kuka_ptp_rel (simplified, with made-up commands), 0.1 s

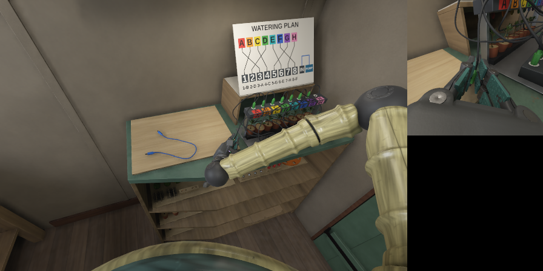R joints 97 17 52 121 11 105 154, 717 -2 928, 96 -19 -20, -26 -88 -39, 10. Torso joints 666. Base. Camera 131 15 1518, 70 14 -70, 20 -98 0

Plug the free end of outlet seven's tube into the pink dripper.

PTP_REL {A1 1.05, A2 0.42, A3 0.33, A4 1.73, A5 0.25, A6 1.29, A7 -0.46}
GRIP(0.0)
